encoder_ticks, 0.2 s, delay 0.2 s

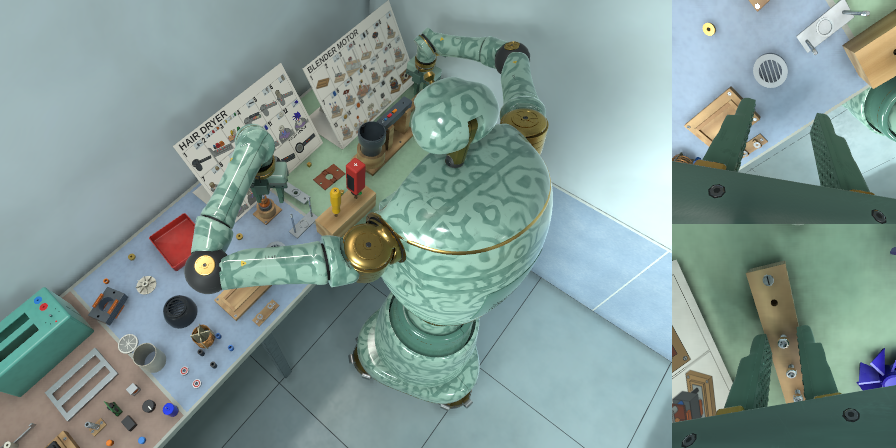R joints 89 52 -99 66 -113 86 -112, 558 -434 837, 0 0 -100, -98 -18 0, 22. L joints 109 64 -85 123 144 -123 62, 400 280 1047, 0 0 -100, -66 -75 0, 46. Torso joints 296. Base. Camera -239 529 2029, 41 -29 -86, -63 -78 -4
3062,2644,918,2799,759,3021,778,22,3285,2782,1078,3451,3686,649,2748,46,296,0,0,2048

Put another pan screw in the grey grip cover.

3061,2643,919,2796,760,3021,777,7,3285,2782,1078,3451,3685,649,2748,46,296,0,0,2048
